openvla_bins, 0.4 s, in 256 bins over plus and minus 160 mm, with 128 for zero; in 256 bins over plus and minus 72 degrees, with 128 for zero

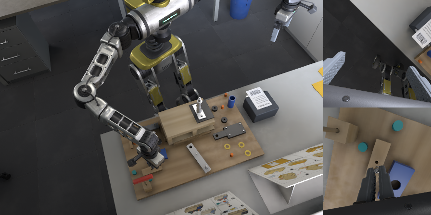R -42 249 1073, 3 60 80, -75 -51 41, 8. L 527 -341 1100, 11 54 84, -66 67 -34, 110. Base. Camera 1109, -10 -53 -84

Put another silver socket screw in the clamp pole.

153 75 114 127 122 119 13 128 128 128 128 128 128 255 128 128 128
